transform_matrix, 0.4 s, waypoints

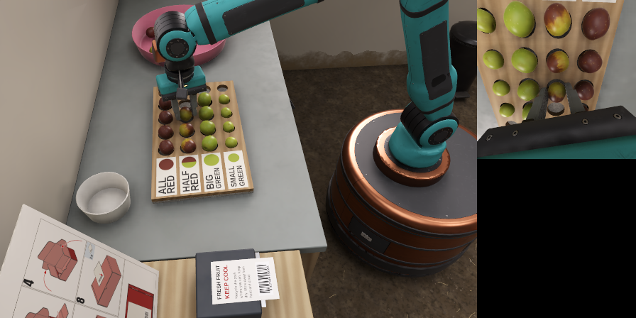R 836 172 40, 0 -1 -100, 93 37 0, 34. Camera 703 902 721, -1 -64 -77, -100 1 0
matrix: -0.372 0.928 0.003 0.836 0.928 0.372 -0.006 0.172 -0.007 0.000 -1.000 0.040; gripper: 0.034

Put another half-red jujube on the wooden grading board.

matrix: -0.372 0.928 0.003 0.836 0.928 0.372 -0.006 0.172 -0.007 0.001 -1.000 0.035; gripper: 0.031
